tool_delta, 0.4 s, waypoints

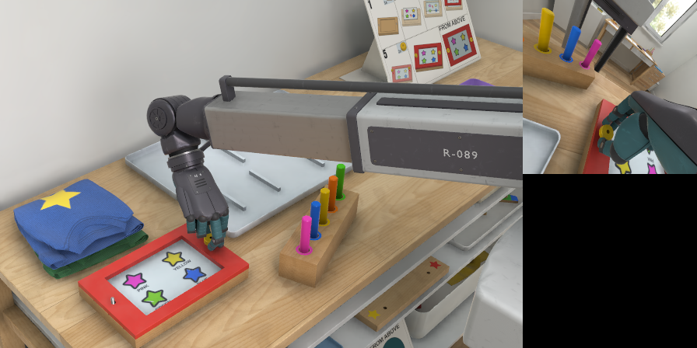R -66 787 946, 1 100 0, 52 0 -86, 20, tips 15 28 122, 23 63 123, 6 63 123, -8 29 64, -17 31 56. Base. Camera 842, 2 56 83, 100 -3 0

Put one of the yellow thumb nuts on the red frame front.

R500500499500499577485t503515495i499495499m500494498r500500499l500500501 B500500500
